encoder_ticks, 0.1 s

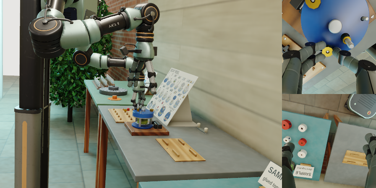R joints 0 54 125 59 -108 -91, 384 -371 349, 3 0 -100, -50 87 -1, 126, tips 0 -75 146, 12 74 147, -12 74 147. L joints -13 21 105 20 -91 65, 348 332 124, 0 0 -100, -51 -86 0, 11, tips 0 14 144, 12 -14 146, -12 -14 145. Torso joints 930. Base. Camera 407 -1477 519, -2 98 -18, 100 4 7
2049,2664,3471,2716,815,1017,126,0,-75,146,12,74,147,-12,74,147,1899,2286,3244,2280,1011,2787,11,0,14,144,12,-14,146,-12,-14,145,930,0,0,2048

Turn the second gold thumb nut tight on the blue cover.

2050,2663,3471,2715,814,1016,126,0,-75,146,12,74,147,-12,74,147,1899,2288,3245,2281,1010,2573,0,0,0,138,12,-2,141,-12,-5,142,930,0,0,2048
